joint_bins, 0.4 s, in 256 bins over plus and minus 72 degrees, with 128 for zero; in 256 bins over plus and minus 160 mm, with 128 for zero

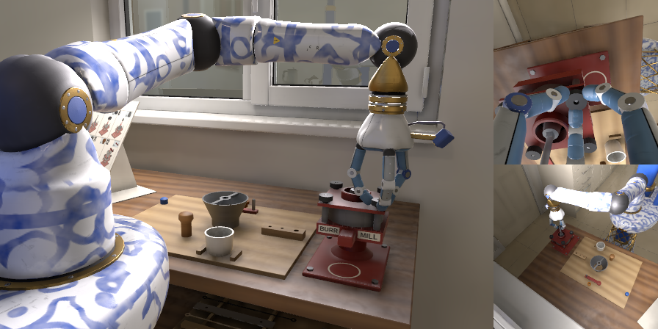R joints -7 75 -87 91 75 87 138, 459 -316 135, 0 0 -100, -75 66 0, 19, tips 0 -17 146, 16 8 146, -16 9 146. Torso joints 530. Camera -244 -387 352, 89 41 -23, 42 -91 0

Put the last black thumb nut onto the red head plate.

130 126 130 129 130 129 127 45 128 121 129 136 132 130 122 132 129 128
